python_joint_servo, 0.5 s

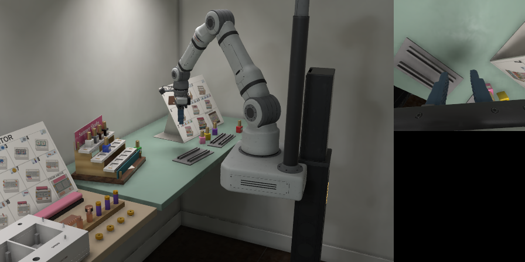R joints 35 35 104 1 41 -63, 496 -304 149, 0 1 -100, 47 -88 -1, 34. Torso joints 570. Camera -242 1734 807, 29 -90 -31, -95 -31 1
arm.servo_j([0.613, 0.610, 1.812, 0.011, 0.722, -1.107])
arm.gripper.move(0.034)
torso.move(0.570)

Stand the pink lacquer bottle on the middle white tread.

arm.servo_j([0.848, 0.732, 1.713, 0.001, 0.702, -1.451])
